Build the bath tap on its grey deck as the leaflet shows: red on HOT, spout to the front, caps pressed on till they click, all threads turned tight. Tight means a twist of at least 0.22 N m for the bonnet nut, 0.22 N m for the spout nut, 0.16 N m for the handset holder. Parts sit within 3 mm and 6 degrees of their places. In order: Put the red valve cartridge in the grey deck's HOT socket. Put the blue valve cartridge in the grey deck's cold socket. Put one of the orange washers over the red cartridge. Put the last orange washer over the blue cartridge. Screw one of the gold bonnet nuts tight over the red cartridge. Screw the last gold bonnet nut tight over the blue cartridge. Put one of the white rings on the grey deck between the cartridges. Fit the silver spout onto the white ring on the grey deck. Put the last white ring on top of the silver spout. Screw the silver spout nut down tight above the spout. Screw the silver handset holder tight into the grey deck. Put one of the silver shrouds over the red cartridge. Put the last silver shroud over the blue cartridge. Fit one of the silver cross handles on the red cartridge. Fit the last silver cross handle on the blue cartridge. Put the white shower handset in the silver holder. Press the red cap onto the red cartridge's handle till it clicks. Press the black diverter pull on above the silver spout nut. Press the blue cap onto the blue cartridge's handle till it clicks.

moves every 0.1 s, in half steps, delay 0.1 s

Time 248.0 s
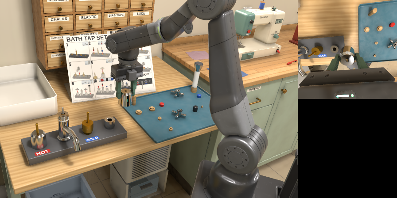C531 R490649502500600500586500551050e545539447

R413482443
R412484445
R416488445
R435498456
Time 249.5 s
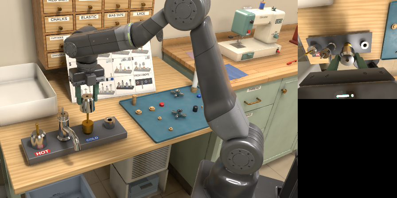C531 R460646483500600500586500551050e530544440

hold
R502522501
R502546501
R500560500
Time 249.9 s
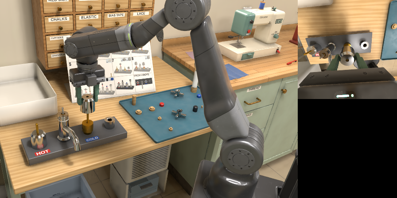C531 R460648483500600500586500551050e530545441

R501560498
R501550498
R501540498
R503544499
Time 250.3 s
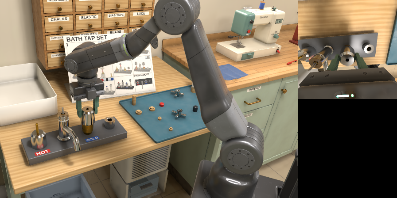C531 R460661483500600500586500551050e524549443

R503552499
R501542498
R501526498
R503510499
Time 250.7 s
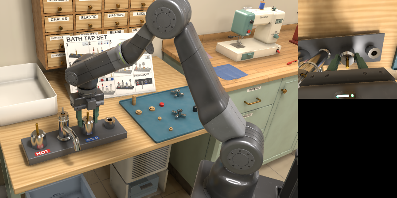C531 R460671483500600500586500551050e519552444

R503502499
hold
hold
R503500499500500500517
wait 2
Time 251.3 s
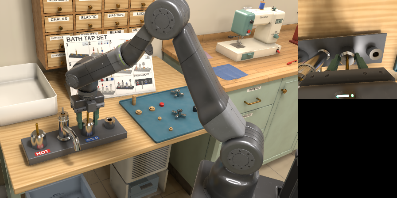C531 R460673483500600500586500551050e519553445

hold
hold
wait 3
R500472500
R503442499
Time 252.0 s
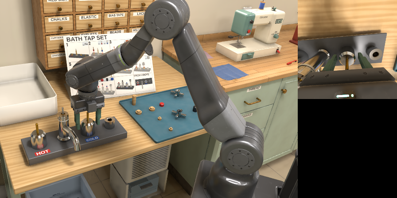C531 R460673483500600500586500551067e519553445

R509416504
R520406509
R541414521500502500500
R564434534500504500482
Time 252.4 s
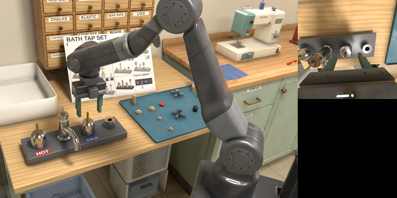C531 R462656484500600500586500551067e528546442

R582460543498506499500
R589484546498506499500
R592504550501506498500
R592514550
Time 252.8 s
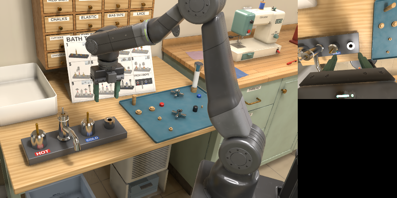C531 R476647491499600499587501549067e540540444

R591520547501504498500
R591524547500506500500
R591526547500506500500
R591526547501506498500
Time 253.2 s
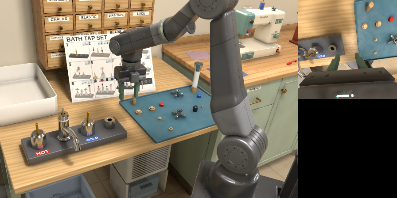C531 R498651504500600499589501545049e548538448

R590524549503506499500
R590524549
R591526547501504498500
R589526546501506498500
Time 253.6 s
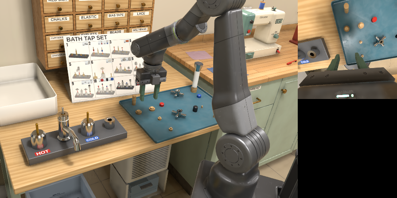C531 R518657515499600500591501541049e553538454

R589528546500506500500
R589528546500506500500
R587532547501506498500
R582532543
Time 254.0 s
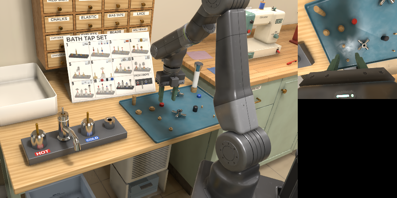C531 R538664526499600499593501537049e558540463

R562532533501502498500
R540528520
R517516507501502498500
R504504501
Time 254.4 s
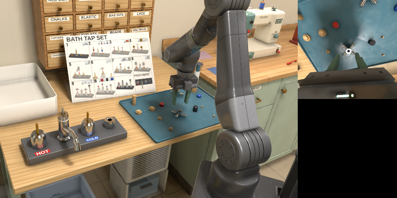C531 R551670533500600500594501535049e561543472

hold
hold
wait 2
R499498497
R498498496
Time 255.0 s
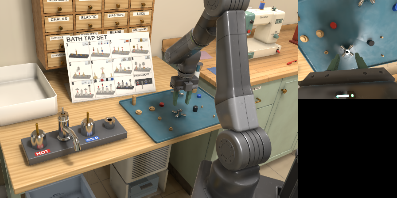C531 R552672534500600500594500535049e561544472

hold
hold
hold
R501518498
R501536498
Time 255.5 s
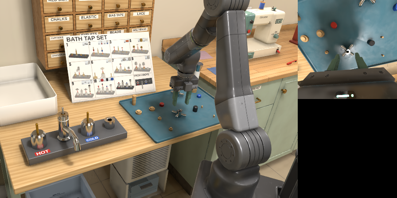C531 R552671533500600500594500535049e561544472

R501546498
R501548498
R501540498
R499528497
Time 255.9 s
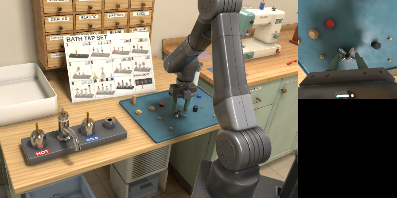C531 R552682533500600500594500535049e558548479

R499514497
hold
hold
R501498498500500500460
R501498498500500500460
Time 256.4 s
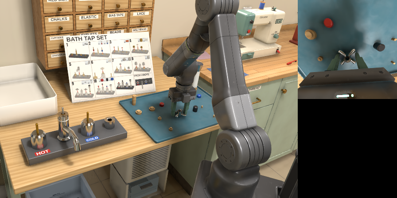C531 R552685533500600500594500535049e557550481

R501498498502500501460
hold
R499498497500500500461
hold
hold
